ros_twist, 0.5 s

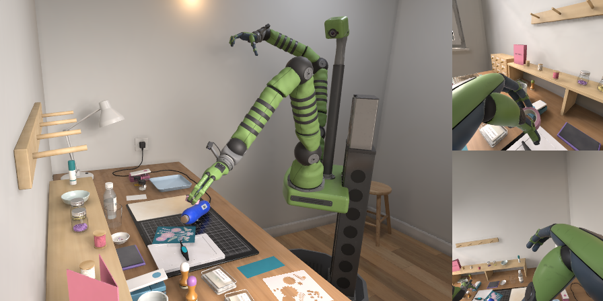R 455 -64 736, -12 75 -65, 83 43 35, 118, tips 15 -28 141, 23 110 144, 6 110 144. L 391 749 208, 49 37 -79, 30 -92 -24, 44, tips 15 -19 147, 23 -78 144, 6 -79 144. Camera -25 1706 641, 29 -92 -25, -95 -31 3

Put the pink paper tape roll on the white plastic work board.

right_twist: {linear: {x: 0.000, y: 0.000, z: 0.000}, angular: {x: 0.00, y: 0.00, z: 0.00}}
right_gripper: {position: 0.118}
right_thumb: {thumb_x: 0.000, thumb_y: 0.000, thumb_z: 0.000}
right_index: {index_x: 0.000, index_y: 0.000, index_z: 0.000}
right_middle: {middle_x: 0.000, middle_y: 0.000, middle_z: 0.000}
left_twist: {linear: {x: -0.047, y: -0.004, z: -0.194}, angular: {x: -0.47, y: 0.13, z: 0.20}}
left_gripper: {position: 0.029}
left_thumb: {thumb_x: 0.000, thumb_y: 0.000, thumb_z: 0.000}
left_index: {index_x: 0.000, index_y: 0.000, index_z: 0.000}
left_middle: {middle_x: 0.000, middle_y: 0.000, middle_z: 0.000}
